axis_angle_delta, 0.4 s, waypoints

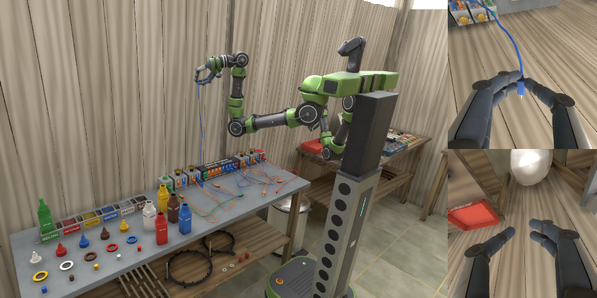R 483 -460 270, 43 -11 -90, 19 98 -3, 23, tips 0 -21 146, 12 19 147, -12 19 147. L 549 544 672, 57 45 -68, -1 84 55, 5, tips 0 10 143, 12 -10 146, -12 -13 146. Base. Camera -673 1376 902, 71 -60 -38, -63 -78 5

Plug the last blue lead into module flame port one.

right position: 0.0 -0.1 0.0; rotation: 0.67 0.72 0.16 0.2; gripper: 2.3; thumb: 0.0 0.0 0.0; index: 0.0 0.1 0.0; middle: 0.0 0.0 0.0
left position: -0.1 0.0 0.0; gripper: 0.0; thumb: 0.0 -2.3 -1.3; index: 0.0 1.9 -1.0; middle: 0.0 2.1 -1.0
base: 0.0 0.0 0.0
